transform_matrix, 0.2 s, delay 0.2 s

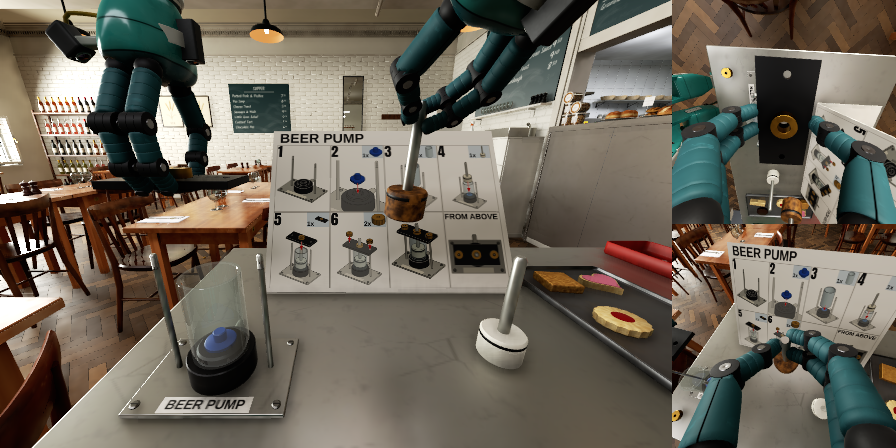R 473 -89 269, 78 23 -58, 29 -96 1, 3, tips 0 -10 145, 12 11 147, -12 9 146. L 462 163 208, -1 0 -100, 100 0 -1, 53, tips 0 35 145, 12 -34 146, -12 -34 146. Base. Head 0 17. Camera 203 -1 234, 96 0 -30, 0 -100 0
right matrix: 0.550 0.292 0.782 0.473 0.175 -0.956 0.234 -0.089 0.817 0.008 -0.577 0.269; gripper: 0.003; thumb: 0.000 -0.010 0.145; index: 0.012 0.011 0.147; middle: -0.012 0.009 0.146
left matrix: 0.001 1.000 -0.009 0.462 1.000 -0.001 -0.003 0.163 -0.003 -0.009 -1.000 0.208; gripper: 0.053; thumb: 0.000 0.035 0.145; index: 0.012 -0.034 0.146; middle: -0.012 -0.034 0.146
base: 0.000 0.000 0.000
head: -0.002 0.299

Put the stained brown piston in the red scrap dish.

right matrix: 0.549 0.292 0.783 0.472 0.175 -0.956 0.234 -0.088 0.817 0.009 -0.576 0.270; gripper: 0.000; thumb: 0.000 0.002 0.139; index: 0.012 -0.001 0.142; middle: -0.012 0.002 0.143
left matrix: 0.001 1.000 -0.008 0.461 1.000 -0.001 -0.004 0.164 -0.004 -0.008 -1.000 0.209; gripper: 0.038; thumb: 0.000 0.018 0.141; index: 0.012 -0.021 0.144; middle: -0.012 -0.021 0.144
base: 0.023 -0.025 -0.002
